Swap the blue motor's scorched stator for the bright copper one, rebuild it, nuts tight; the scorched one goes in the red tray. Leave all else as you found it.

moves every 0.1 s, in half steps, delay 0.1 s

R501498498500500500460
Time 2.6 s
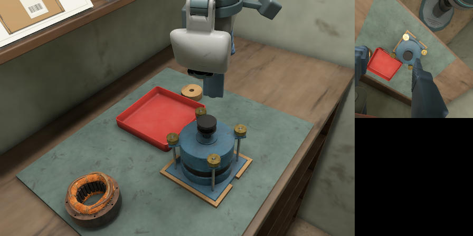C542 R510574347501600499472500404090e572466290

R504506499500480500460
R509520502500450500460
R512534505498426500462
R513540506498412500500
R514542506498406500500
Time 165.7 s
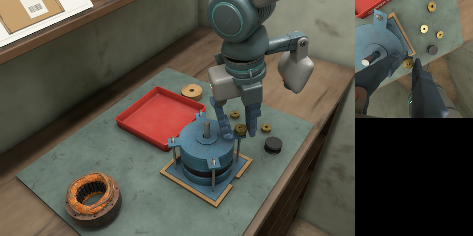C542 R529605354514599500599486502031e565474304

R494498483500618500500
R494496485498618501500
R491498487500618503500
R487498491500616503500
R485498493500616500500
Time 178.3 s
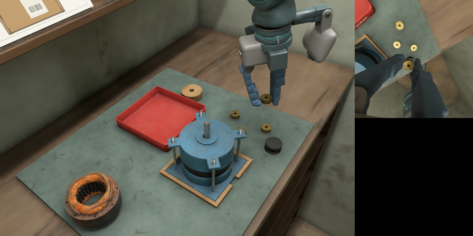C542 R546605376514599498599486496024e572476313

R546596544502584500500
R539582534502568499500
R529562524502550499500
R515544512503528501500
R505530504
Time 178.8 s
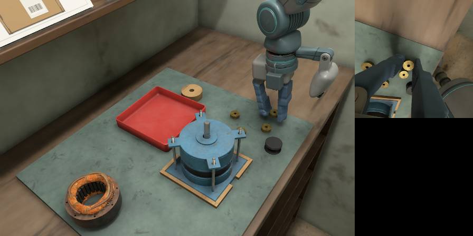C542 R555626386512599491579485440024e573491332

R502516499500502500500
hold
hold
R502498499501500502510
R502498499501500502507
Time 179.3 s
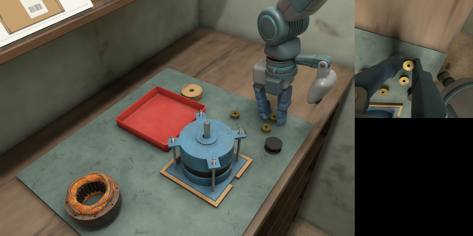C542 R555630386511599491577485438024e573494335

hold
hold
R500500497
hold
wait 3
R501480494
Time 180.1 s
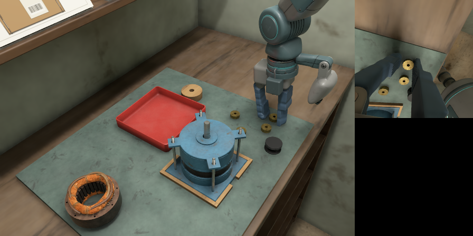C542 R556630386510599491577487438030e573494335

R495456488498506501500
R476428473497526505500
R453412456495546512500
R435400449494560517500
R428396445496566520500
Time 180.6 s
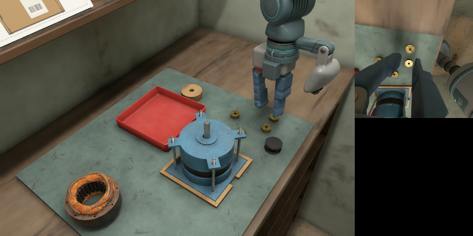C542 R549615380503599488563489423031e574486328

R423398443498568520500
R419406440500570521500
R408428434502570522500
R399452426503570521500
R393476423505570521500
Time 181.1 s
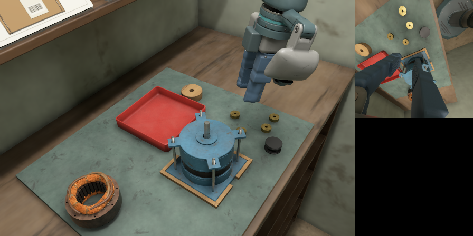C542 R528594365480598494509496400031e578471308

R395490424508566520500
R415496435508554517500
R436496451507540513500
R464496473502522508500
R487496488501508504500
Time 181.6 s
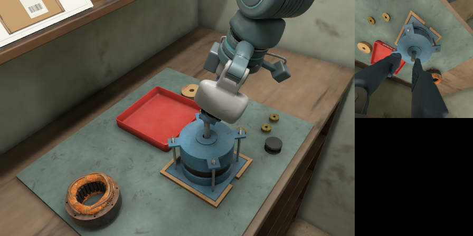C542 R507592350469594513462501407031e575466293

hold
hold
hold
hold
hold
hold
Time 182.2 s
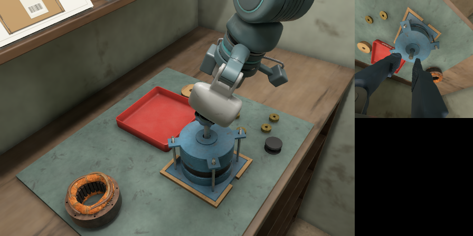C542 R506592350468594514461500408031e574466292

R503516501500500500493
R503532503
R503538503
R503532501
R502526499
R504524498
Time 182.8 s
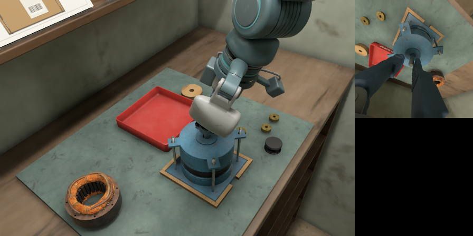C542 R506599351469594513461500408024e571468296

R502514499
hold
hold
hold
R501498497500500500476
hold
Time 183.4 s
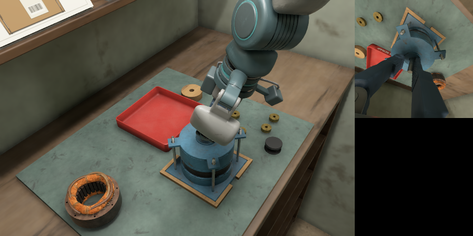C542 R506603351469594513461500408024e569470298

hold
R504496498
hold
hold
hold
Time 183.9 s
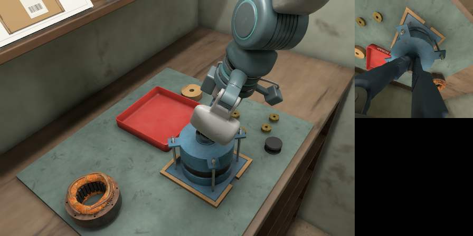C542 R506603351468594513461500408011e569470298

hold
R501482497
R501470497
R501456497
R502452499
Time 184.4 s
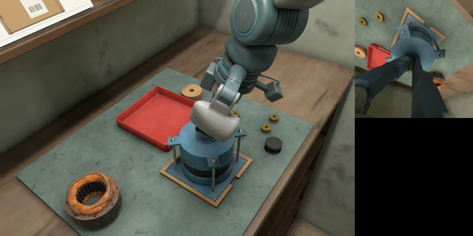C542 R506600351469594513461500408011e570469297

R504434498
R502426499
R501420497
R501424497
R501422497
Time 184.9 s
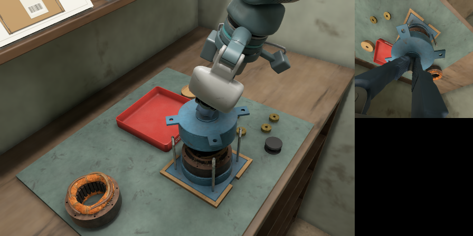C542 R507586351469594513461500408011e576465290

R501424497
R501446497
hold
hold
hold
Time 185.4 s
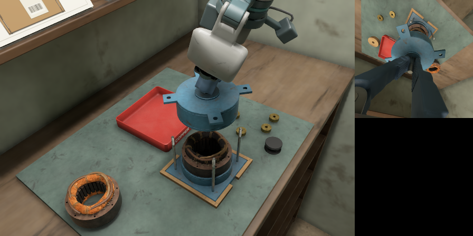C542 R506575351469594513461500408011e582462285

hold
hold
hold
hold
R499490533
R496490571
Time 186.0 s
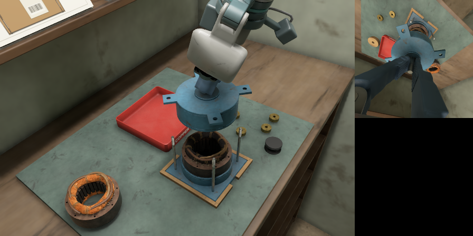C542 R506575351469594513461500408011e581462285

R493492605
R495494615
R494496618
R493502616
R493516610
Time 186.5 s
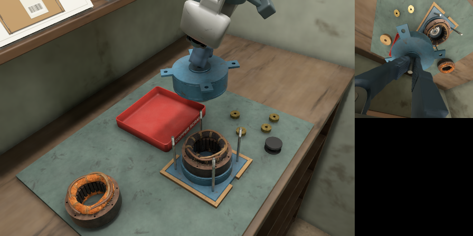C542 R504575376469594512461499408011e574469301

R494530607
R494544603
R494554598
R494556592503500501500
R496552582
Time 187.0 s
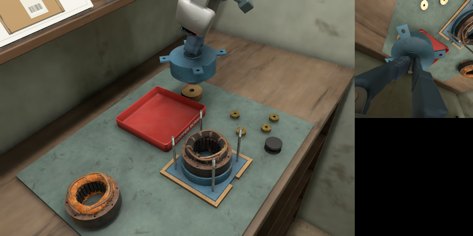C542 R502586404469594512461499408011e567485322

R499544553
R499538524
R501518502
hold
R503488497
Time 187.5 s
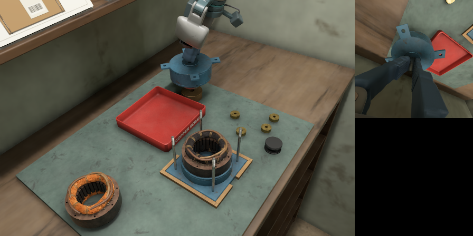C542 R500599417468594513461500408011e563497333

hold
hold
hold
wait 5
R502488495
hold
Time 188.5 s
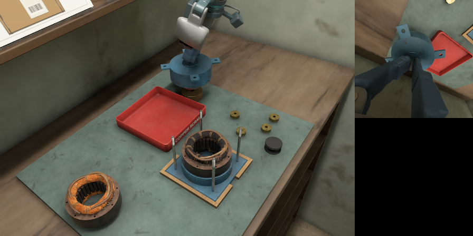C542 R500599417468594513461500408011e563497333

hold
hold
R503492497
R503496497
R503500497
R503504497
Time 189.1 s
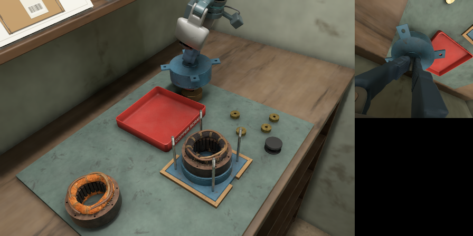C542 R500599416468594513461500408011e563497333

R503506497
R503506497
hold
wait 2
R501498497500498500517
hold
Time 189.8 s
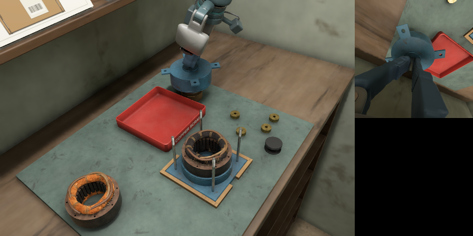C542 R500602416468594513461500408011e563498334

hold
hold
hold
hold
hold
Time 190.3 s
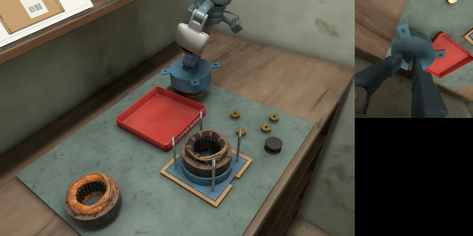C542 R500602416468594513462500407028e563499334

hold
hold
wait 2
R502476495500500500512
R502456490
R507444469499488498500
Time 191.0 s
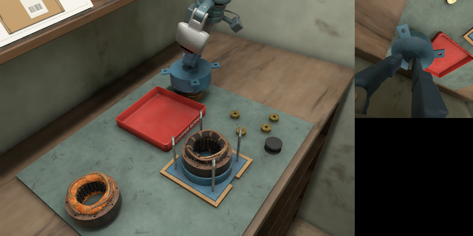C542 R500600416468594512462499407028e563498334

R512452441498474494500
R522474406498454488500
R528496379496440482500
R533508365498432480500
R533510364500432480500
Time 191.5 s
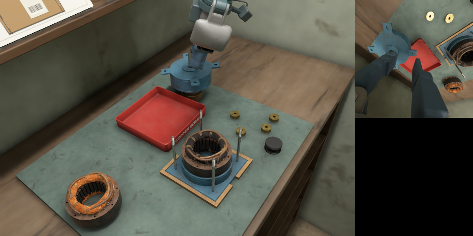C542 R505594396474597501495500400040e566488325

R534510362502432480500
R534510363505432480500
R534510366507430481500
R535512370508432484500
R533516375509436484500
